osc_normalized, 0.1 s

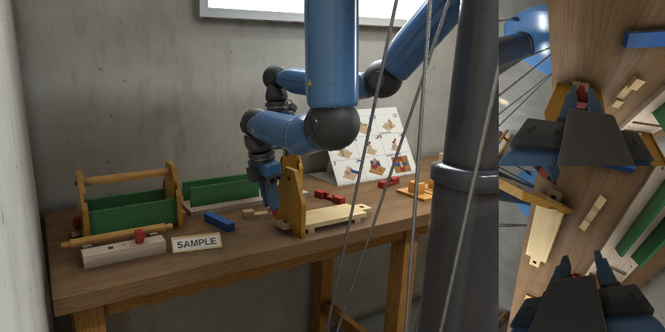R 505 61 189, -14 -1 -99, 77 62 -11, 46. L 349 169 90, 0 -21 -98, 100 4 0, 21. Base. Camera -584 664 457, 88 -41 -24, -42 -91 0

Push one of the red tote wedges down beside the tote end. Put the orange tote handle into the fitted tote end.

[0.004, -0.011, 0.003, -0.002, -0.007, -0.029, 0.01, 0.002, -0.023, -0.007, 0.000, 0.000, 0.000, 1.00, 0.000, 0.000, 0.000]
